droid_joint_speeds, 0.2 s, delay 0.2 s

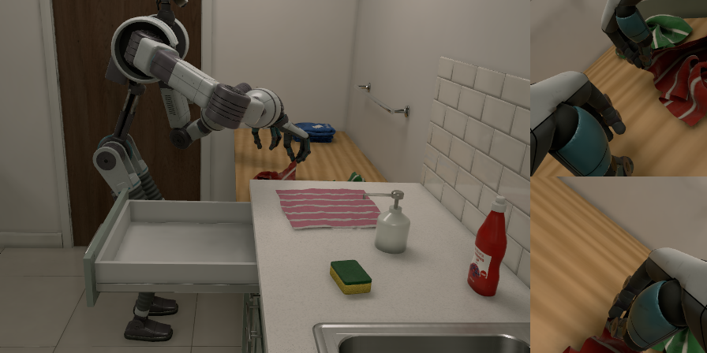R joints 88 50 -92 121 32 -68 75, 634 -110 896, 1 0 -100, 99 14 1, 0, tips 22 52 152, 30 70 154, 6 69 153. L joints 25 18 -28 135 8 -91 19, 518 42 905, 6 -2 -100, -95 32 -7, 33, tips 21 -32 153, 30 -85 155, 6 -85 154. Torso joints 507. Base. Camera 396 -2076 1503, 6 94 -33, 100 -4 5

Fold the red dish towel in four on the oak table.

[0.02, -0.12, 0.05, -0.16, 0.10, -0.08, 0.00, 1.00, 0.000, 0.000, 0.000, 0.000, 0.000, 0.000, 0.000, 0.000, 0.000, 0.00, -0.10, -0.15, -0.05, -0.16, 0.01, 0.04, 0.71, 0.000, 0.000, 0.000, 0.000, 0.000, 0.000, 0.000, 0.000, 0.000, 0.000, 0.000, 0.000, 0.00]
